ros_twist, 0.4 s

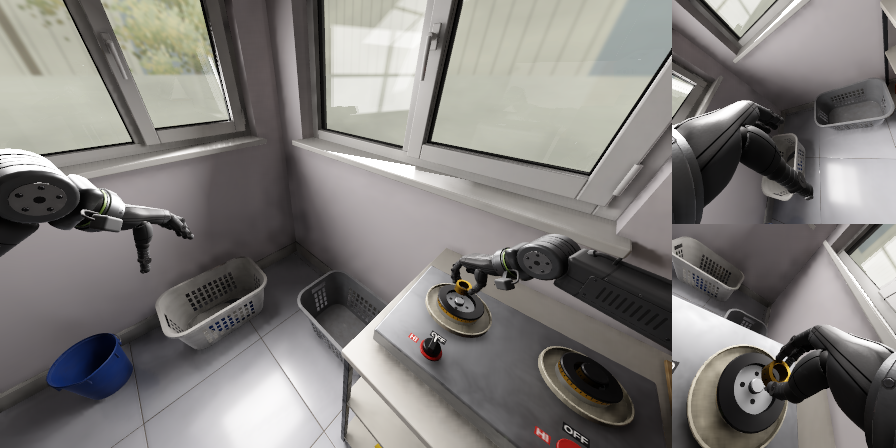R 588 -205 928, 1 2 -100, 79 61 2, 28, tips 13 18 104, 20 59 105, 4 59 105, -9 36 47, -18 35 43. L 387 417 1086, 0 0 -100, -100 0 0, 81, tips 13 10 103, 18 -89 104, 3 -90 105, -11 -90 102, -24 -88 86. Base. Camera 139 21 1373, 80 19 -56, 23 -97 0

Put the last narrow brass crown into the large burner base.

right_twist: {linear: {x: -0.009, y: -0.004, z: -0.020}, angular: {x: 0.01, y: 0.03, z: 0.00}}
right_gripper: {position: 0.013}
right_thumb: {thumb_x: 0.000, thumb_y: 0.000, thumb_z: 0.000}
right_index: {index_x: 0.000, index_y: 0.000, index_z: 0.000}
right_middle: {middle_x: 0.000, middle_y: 0.000, middle_z: 0.000}
right_ring: {ring_x: 0.000, ring_y: 0.000, ring_z: 0.000}
right_little: {little_x: 0.000, little_y: 0.000, little_z: 0.000}
left_twist: {linear: {x: 0.000, y: 0.000, z: 0.000}, angular: {x: 0.00, y: 0.00, z: 0.00}}
left_gripper: {position: 0.081}
left_thumb: {thumb_x: 0.000, thumb_y: 0.000, thumb_z: 0.000}
left_index: {index_x: 0.000, index_y: 0.000, index_z: 0.000}
left_middle: {middle_x: 0.000, middle_y: 0.000, middle_z: 0.000}
left_ring: {ring_x: 0.000, ring_y: 0.000, ring_z: 0.000}
left_little: {little_x: 0.000, little_y: 0.000, little_z: 0.000}
cmd_vel: {linear: {x: 0.000, y: 0.000}, angular: {z: 0.003}}
